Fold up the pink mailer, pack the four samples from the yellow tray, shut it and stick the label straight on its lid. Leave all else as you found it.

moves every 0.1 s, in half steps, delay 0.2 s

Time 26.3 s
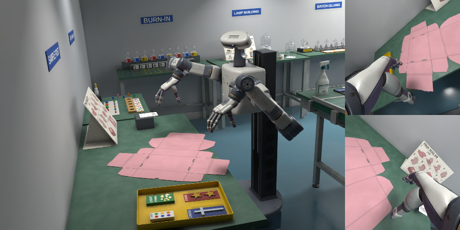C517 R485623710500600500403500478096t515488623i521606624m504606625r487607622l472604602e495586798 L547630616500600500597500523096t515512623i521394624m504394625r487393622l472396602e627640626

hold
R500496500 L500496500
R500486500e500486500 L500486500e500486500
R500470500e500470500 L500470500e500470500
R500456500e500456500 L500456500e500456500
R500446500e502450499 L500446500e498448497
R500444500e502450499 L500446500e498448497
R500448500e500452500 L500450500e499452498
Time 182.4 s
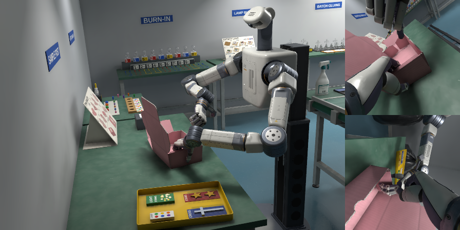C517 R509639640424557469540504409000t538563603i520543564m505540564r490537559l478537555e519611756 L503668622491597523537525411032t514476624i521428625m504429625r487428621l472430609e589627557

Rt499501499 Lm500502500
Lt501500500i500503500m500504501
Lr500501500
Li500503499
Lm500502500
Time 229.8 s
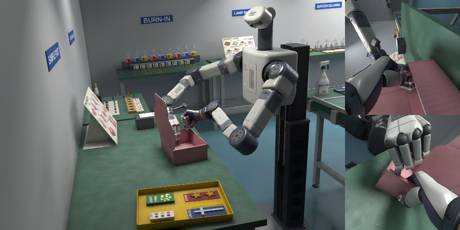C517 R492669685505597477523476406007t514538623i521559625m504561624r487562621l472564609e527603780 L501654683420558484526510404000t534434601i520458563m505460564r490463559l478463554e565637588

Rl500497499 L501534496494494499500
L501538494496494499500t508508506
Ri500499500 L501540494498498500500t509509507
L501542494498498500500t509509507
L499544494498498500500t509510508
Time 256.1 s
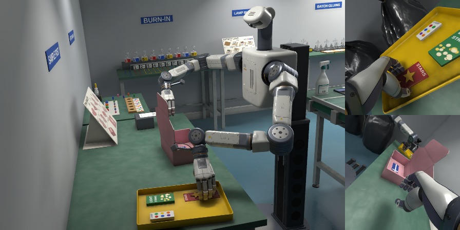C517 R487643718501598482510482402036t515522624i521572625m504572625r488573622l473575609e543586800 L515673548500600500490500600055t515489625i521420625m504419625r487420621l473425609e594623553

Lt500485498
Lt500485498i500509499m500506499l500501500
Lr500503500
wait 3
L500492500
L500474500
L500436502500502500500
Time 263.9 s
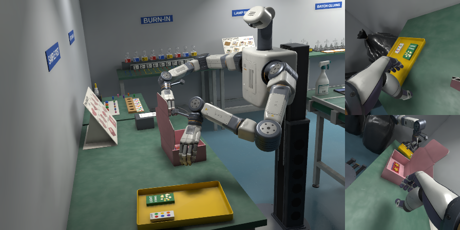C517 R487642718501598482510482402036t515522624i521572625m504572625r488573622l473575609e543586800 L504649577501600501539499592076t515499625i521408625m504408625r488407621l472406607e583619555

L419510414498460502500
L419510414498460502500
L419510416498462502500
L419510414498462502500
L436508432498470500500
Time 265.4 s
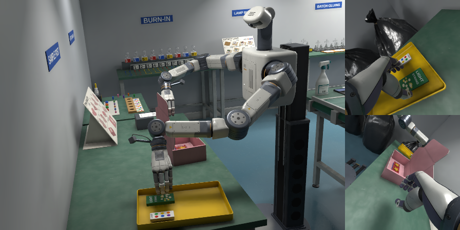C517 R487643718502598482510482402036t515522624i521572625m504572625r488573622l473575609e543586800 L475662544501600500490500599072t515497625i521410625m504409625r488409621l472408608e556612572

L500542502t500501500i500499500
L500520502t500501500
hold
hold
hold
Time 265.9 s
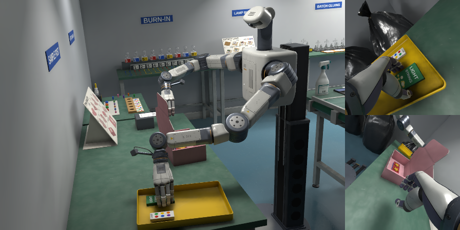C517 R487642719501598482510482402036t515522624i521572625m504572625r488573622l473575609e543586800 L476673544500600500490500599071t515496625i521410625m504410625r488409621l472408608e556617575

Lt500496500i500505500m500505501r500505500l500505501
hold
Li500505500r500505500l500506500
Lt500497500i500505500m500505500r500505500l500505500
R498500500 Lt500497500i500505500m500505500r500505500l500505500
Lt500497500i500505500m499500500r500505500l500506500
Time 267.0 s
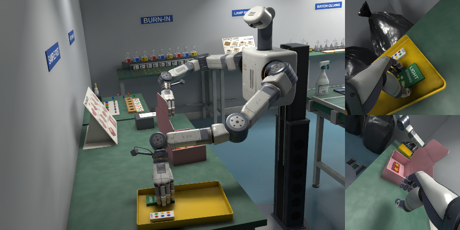C517 R487642718501598482510482402036t515522624i521572625m504572625r488573622l473575609e543586800 L476673543500600500490500599058t515490625i521421625m504413625r488422621l472423609e556617575

Lt500490499i500504499m500503500
Lt501484498i500507499m500504500
Li500508499r500502500
L500504500t500485498i500510499m500505500l500502500
Li500511499r500503499
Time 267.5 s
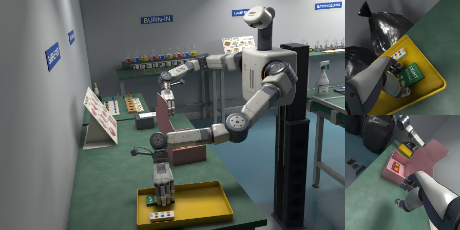C517 R487642718501598482510482402036t515522624i521572625m504572625r488573622l473575609e543586800 L476673543500600500490500599054t516487624i521421625m504416625r488421622l472421609e556617575

Lm500502500
Li500510499
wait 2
L500492500
L500474500
L502436502
L510404510500504500500
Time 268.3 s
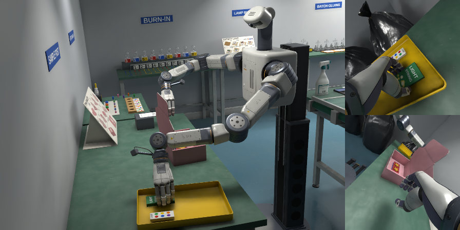C517 R487642718501598482510482402036t515522624i521572625m504572625r488573622l473575609e543586800 L476673544500600500490500599052t515486624i521421625m504419625r487421621l472422609e556617575

L531404537500516500500e543490447
L556428564500528500500
L575458584500538498500
L580472591502540498500
L581484594502542498500
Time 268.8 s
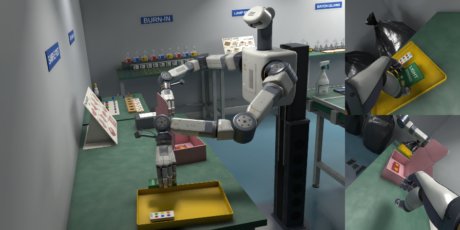C517 R487642718502598482510482402036t515522624i521572625m504572625r488573622l473575609e543586800 L481655550500600500499500600052t515486624i521421625m504419625r487421621l472422609e563615566

L581486594502540500500
L581486596502542500500e557506471
L581486594500542498500e548500475
L581486596500542498500e541500480
L578488597502542498500e531504488
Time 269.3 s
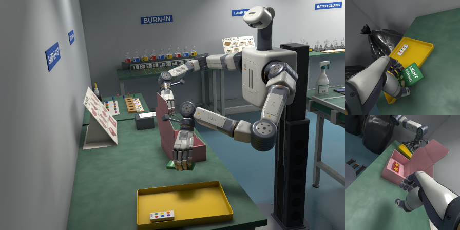C517 R487643718502598482510482402036t515522624i521572625m504572625r488573622l473575609e543586800 L500650572499600500532500595052t515486624i521421625m504419625r487421621l472423609e580620557

L567488603502542498500e515508497
L554490609502542498500
L530494616500542498500
L509498620500540498500
L485500624500538500500t499487499i500511499m500501500
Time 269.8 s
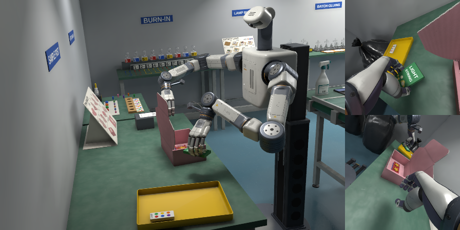C517 R487642718502598482510482402036t515522624i521572625m504572625r488573622l473575609e543586800 L517647595500600500562500578052t515486624i521421625m504419625r487421621l472423609e586621555

L470502620502536500500e428518563
L462502619502534500500e425512567
L458502616502532500500e429508569
L458504618500532500500e432506572
L458508616500534500500
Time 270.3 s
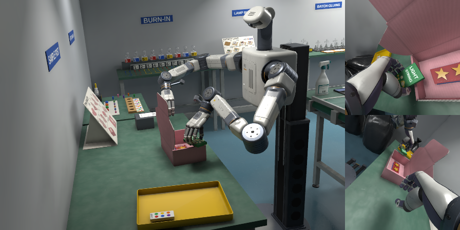C517 R487643718502598482510482402036t515522624i521572625m504572625r488573622l473575609e543586800 L513647627500600500585500553052t514487624i521422625m504420625r488421621l472423609e567627572

L460524610500532500500
L460544596502528500500t501485498
L467576563502518500500
L476598528502510500500e516526511
L487588504
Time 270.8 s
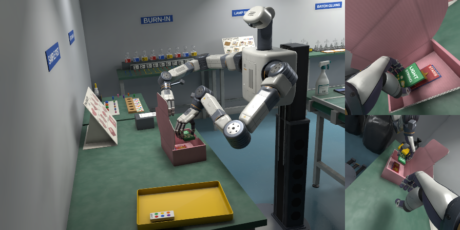C517 R487643718502598482510482402036t515522624i521572625m504572625r488573622l473575609e543586800 L504651651501600500595499531052t514487624i521422625m504420625r488421621l472422609e558628585

L495556497
L499524496
L502510498
hold
hold
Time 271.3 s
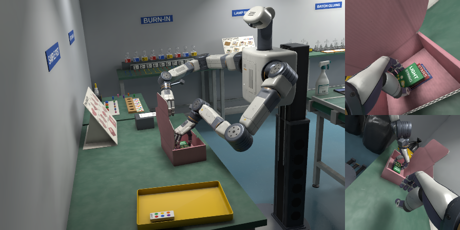C517 R487642718502598482510482402036t515522624i521572625m504572625r488573622l473575609e543586800 L501667655501600500596499527052t515487624i521422625m504420625r487421621l472423609e561632587

hold
hold
Lt501489499i499508499r500502500
Lt500496500i500503500r500501500
Lt500501500i500499500m500499500r500499500l500499500
Lt500503500i500497500m500496500r500497500l500496500
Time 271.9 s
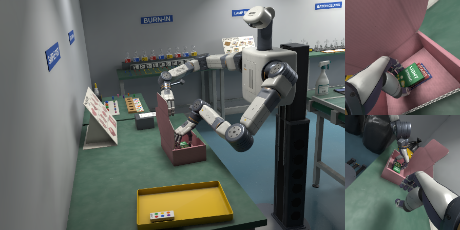C517 R487643718501598482510482402036t515522624i521572625m504572625r488573622l473575609e543586800 L501667655501600500596499527052t515487624i521421625m504420625r487421621l472423609e561633587

Lt500505500i500495500m500494500r500495500l500494500
Lt500506500i500492500m500495500r500492500l500489500
Lt500504500i500494500m500497500r500494500
Li500497500
hold
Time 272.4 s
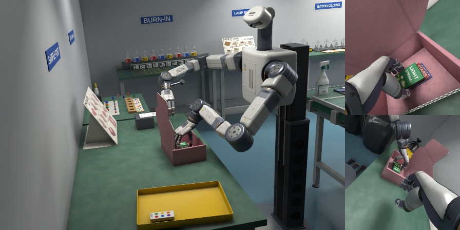C517 R487643718501598482510482402036t515522624i521572625m504572625r488573622l473575609e543586800 L501667655501600500596499527065t515493625i521414626m504414625r487414621l472412609e561633587

hold
L500498500t500499500
L500488500
L498474500
L498446500
L500426498
L506442499507500504500
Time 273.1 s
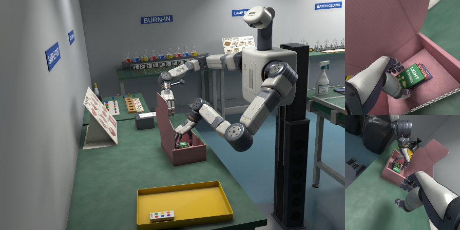C517 R487643718501598482510482402036t515522624i521572625m504572625r488573622l473575609e543586800 L501664655500600501596499527066t515494624i521412626m504413625r487412621l472410609e559631587

L513472495515498505500e513498478
L525474468517490506500e527500458
L533450437514482503500e531492445
L539450408510474502500e544490435
L542470392504470501500e557490428
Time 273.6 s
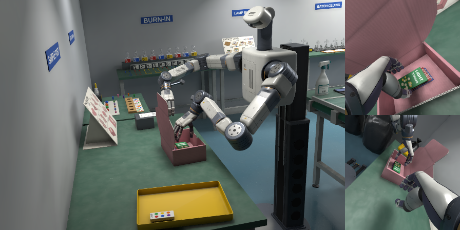C517 R487643718502598482510482402036t515522624i521572625m504572625r488573622l473575609e543586800 L503654653498600508596500529066t515494624i521412626m504413625r487412621l472410609e560630583

L544490382500466500500e566490426
L542496382500466500500
L542498384500466498500
L540498384500468500500
L532498380498466500500
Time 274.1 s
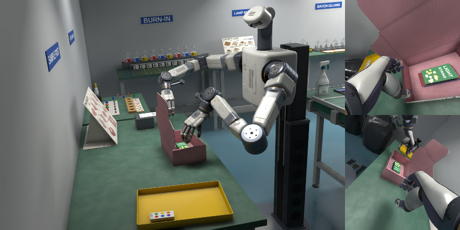C517 R487643718501598482510482402036t515522624i521572625m504572625r488573622l473575609e543586800 L513647628494599511586500552066t515494624i521412626m504413625r487412621l472410609e574627567

L522500378498466500500e573462439
L504502378500466498500e561458449
L486504379500466498500e549462461
L466506383500466500500e529472477
L453508387498466500500e511480488
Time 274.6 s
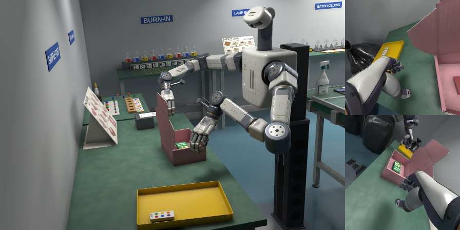C517 R487643718501598482510482402036t515522624i521572625m504572625r488573622l473575609e543586800 L519646599491599509568499573066t515494624i521412626m504413625r487412621l472410609e592620552

L445510389498468500500e495488495
L440508390498468500500e484494501
L440508392500468500500e476498505
L440508394500468502500e470498508
L440508394498468502500
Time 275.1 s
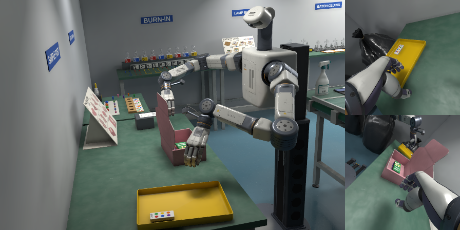C517 R487643718502598482510482402036t515522624i521572625m504572625r488573622l473575609e543586800 L507648569490599506543499590066t515494624i521412626m504413625r487412621l472410609e594616549

L440510394498468500500
L440508394498468500500
L438508394498468500500
L438508392498468502500
L438508394498470502500
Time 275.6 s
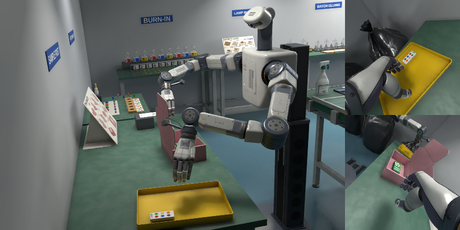C517 R487642718501598482510482402036t515522624i521572625m504572625r488573622l473575609e543586800 L494650546489599504520499598066t515494624i521412626m504413625r487412621l472410609e586615551

L441508398498470502500
L444508405498472500500
L460504433498480500500
L478502467
L493498493498498502500
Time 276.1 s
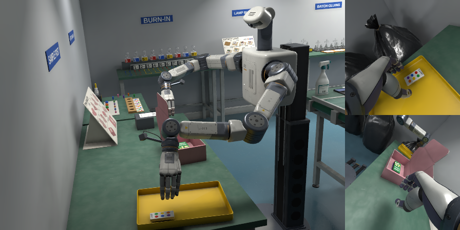C517 R487642718501598482510482402036t515522624i521572625m504572625r488573622l473575609e543586800 L480652520488599501494499600066t515494624i521412626m504413625r487412621l472410609e567611560

hold
L500500502
L500514502t500496500i500504500m500505501r500505500l500504500
L504550499l500504500
L511584498t500496500i500504500m500505500r500505500l500502500e505524507
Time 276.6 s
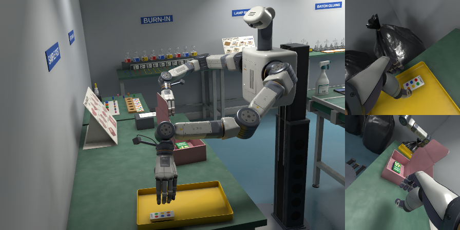C517 R487642718501598482510482402036t515522624i521572625m504572625r488573622l473575609e543586800 L478652516488599500490499600066t515494624i521412626m504413625r487412621l472410609e562608563

L509594498t501500500i500499500m500501500l500501499
L504582499t500495500i500502500m500501500l499500498
L500558502t501500500i500500499l499498498
L500538502t500494500i500504500m500502500l499498498
L500516500t500499500i500501500m500501500
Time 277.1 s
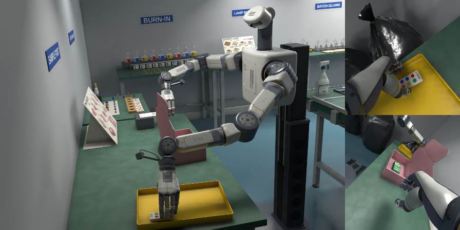C517 R487642718501598482510482402036t515522624i521572625m504572625r488573622l473575609e543586800 L479669515488599500490499600057t515489625i521416626m504418626r487418621l473418611e562613565

Li500502500
Lt500502500m500499500
hold
Lt500498500i500502500m499502500r500502500l500503500
Lt500495500i500505500m500504501r500505500l500505500
Ll500505500
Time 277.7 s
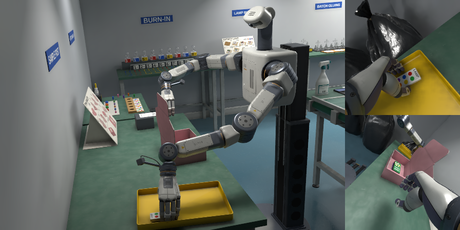C517 R487643718501598482510482402036t515522624i521572625m504572625r488573622l473575609e543586800 L479673516488599499490500600053t515487625i521419625m504420624r487418621l472416609e562614567

Lt500495500i500505500m500504501r500505500l500505500
Lt500496500i500505500m500505500r500505500l500505500
Lt500496500r500505500l500505500
Lt500496500i500504500m499505500r500505500l500505500
Lt500500499i500499500m499504500r500505500l500505500
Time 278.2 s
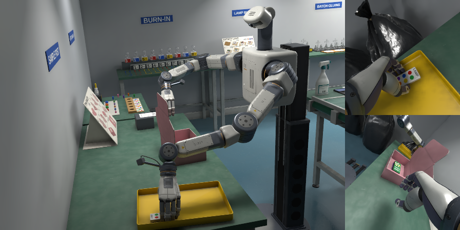C517 R487642718501598482510482402036t515522624i521572625m504572625r488573622l473575609e543586800 L479673515488599499490500600041t515481625i521426625m505423625r487425621l472424609e562614567

Lm500504500r500499500l500505500
Lt499500500m500504501l501505500
Ll501505500
Lt500498500i500501500m500499500r500501500l500498500
Lt501491499i500504500m500500499r500501500
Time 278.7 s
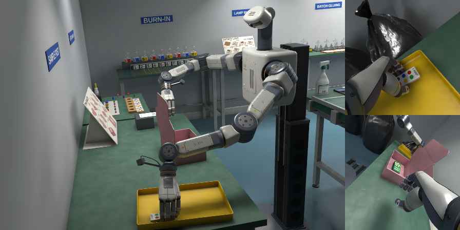C517 R487642718501598482510482402036t515522624i521572625m504572625r488573622l473575609e543586800 L479673515488599499490500600039t515481624i521426625m504428625r487427622l472432609e562614567

Lt501486497i500507499m500502499r500502500
Lt501486497i500507499m500503500r500502500
Lt501486497i500509498m500505499l500501500
hold
Lr500502499
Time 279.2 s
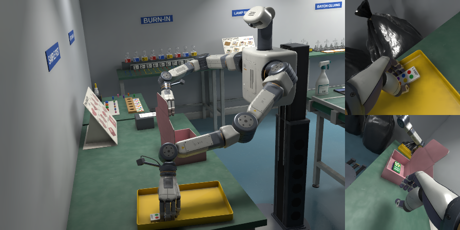C517 R487642718501598482510482402036t515522624i521572625m504572625r488573622l473575609e543586800 L479673515488599499490500600036t516478624i521427625m504427624r487428622l472430609e562614567

Lm500505500
hold
hold
hold
L500492502
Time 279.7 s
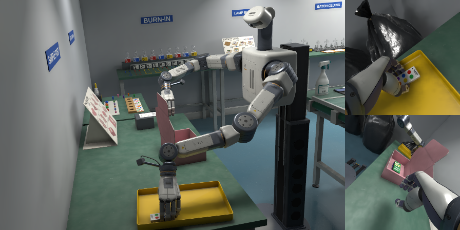C517 R487642718501598482510482402036t515522624i521572625m504572625r488573622l473575609e543586800 L479673515488599499490500600035t516478624i521428625m504428625r487429621l472431609e562614567

L500476502
L501438504
L506408511500502500500t500489498i500507499m500504499r500501500
L520406541500512500500t499491498i500506499m500503499
L539430571500522500500t500489498m500504499e574508447
L552460594500528500500t500488498i500507499e586516450
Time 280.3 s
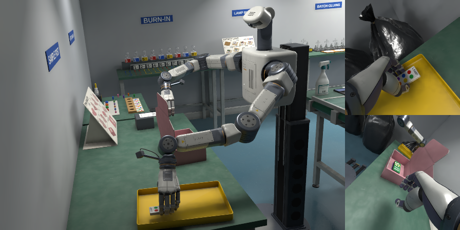C517 R487643718502598482510482402036t515522624i521572625m504572625r488573622l473575609e543586800 L479663517488599499491500600036t516478624i521428625m504428625r487429621l472431609e564612563

L557476601502530500500t500486497i500508498
L558486608502532498500
L558488608502532498500
L558490609502532498500
L556492607502530498500
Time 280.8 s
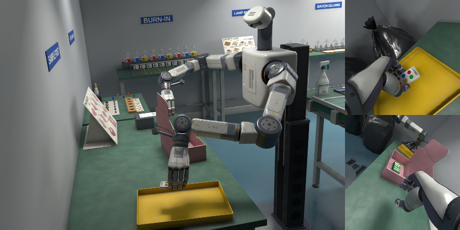C517 R487642718502598482510482402036t515522624i521572625m504572625r488573622l473575609e543586800 L492652540488599502515500599036t515479624i521428625m504428625r487428621l472431609e585616552

L556492607502530498500e540498486
L556490607500532500500e535496487
L558490608500532500500e529496489
L558490609502532498500
L556490607502532498500
